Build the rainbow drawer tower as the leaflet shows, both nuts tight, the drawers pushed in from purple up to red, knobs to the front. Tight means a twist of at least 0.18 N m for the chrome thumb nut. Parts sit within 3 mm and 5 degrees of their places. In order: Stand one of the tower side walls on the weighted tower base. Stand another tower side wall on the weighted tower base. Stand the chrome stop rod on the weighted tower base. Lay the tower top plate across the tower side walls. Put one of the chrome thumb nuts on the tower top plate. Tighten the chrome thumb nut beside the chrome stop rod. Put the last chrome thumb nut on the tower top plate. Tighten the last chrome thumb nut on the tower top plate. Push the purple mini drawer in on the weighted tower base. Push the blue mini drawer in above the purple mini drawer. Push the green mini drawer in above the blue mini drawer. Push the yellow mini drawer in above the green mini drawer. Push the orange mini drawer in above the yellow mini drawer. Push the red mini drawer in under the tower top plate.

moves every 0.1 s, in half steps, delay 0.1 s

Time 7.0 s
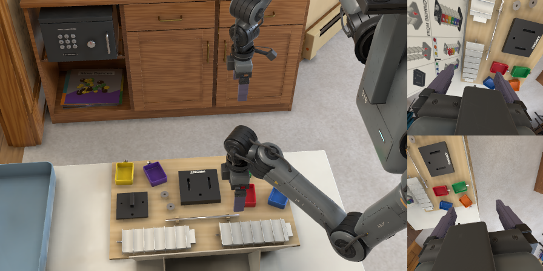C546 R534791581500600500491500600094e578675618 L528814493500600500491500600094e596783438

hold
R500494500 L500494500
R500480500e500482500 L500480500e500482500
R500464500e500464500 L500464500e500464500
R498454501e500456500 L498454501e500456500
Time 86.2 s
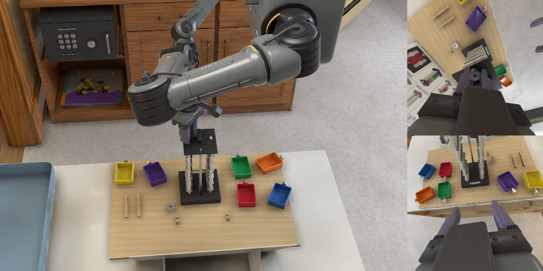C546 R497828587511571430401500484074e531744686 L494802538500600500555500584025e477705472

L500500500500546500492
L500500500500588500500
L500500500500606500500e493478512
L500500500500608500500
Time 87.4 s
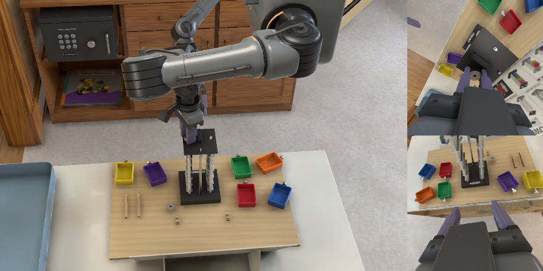C546 R497828587511571430401500484074e531744686 L494802538500600500532500405024e473692480

Re500502500 L500500500500608500500e497474518
L500500500500608500500
L500500500500608500500
L500500500500608500500e497476519
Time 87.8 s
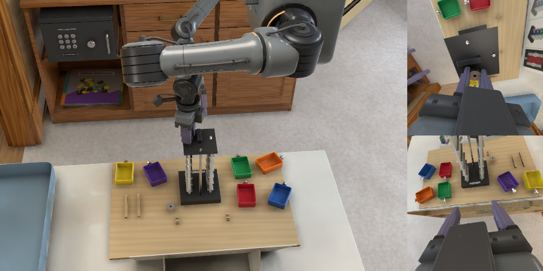C546 R497828587511571430401500484074e531744686 L494803538500600500451500413024e472687484

L500500500499610498500e499490504
L500500500500608500500
L500500500500608500500e500502500
L500500500500608500500e501506496
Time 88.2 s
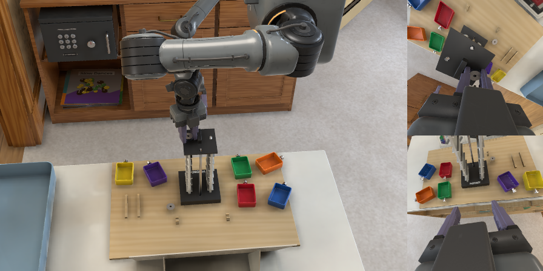C546 R497828587511571430401500484074e531744686 L494803538500600500402500478024e472686485

L500500500500608500500
L500500500500608500500e500502500
L500500500500608500500
L500500500500610500500e499494504
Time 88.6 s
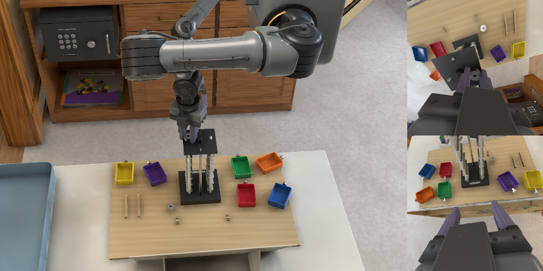C546 R497828587511571430401500484074e531745686 L494803538500600500413500548024e472686485

L500500500499610498500e500506494
L500500500500600500500
L500500500500562500500
hold
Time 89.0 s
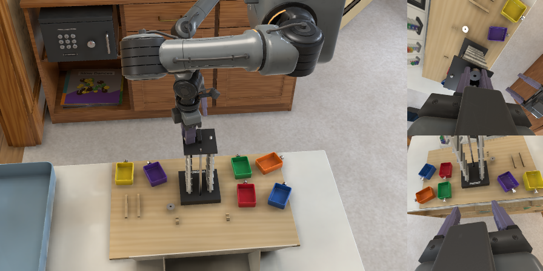C546 R497828587511571430401500484074e531744686 L494803538500600500473500596024e472685485

L500500500
L500500500500500500500
L500500500500500500510
L500500500500500500507
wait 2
